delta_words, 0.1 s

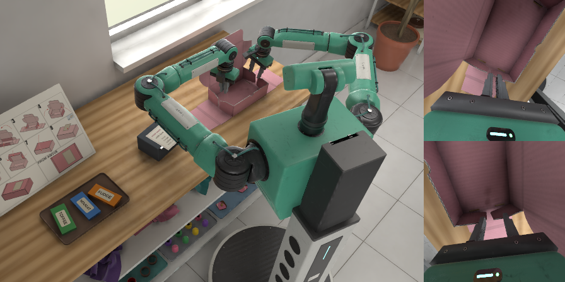R 261 1219 1543, -10 99 12, -70 -15 70, 40. L 112 1181 1373, 4 100 7, 87 0 -49, 8. Base. Camera 1293, 4 74 67, 100 -5 0

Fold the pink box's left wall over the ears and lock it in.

R left 1 down 13 away 1 tipnear 1 open 2 L left 46 down 3 near 43 tipnear 4 ccw 15 tipleft 1 close 8 B500500500
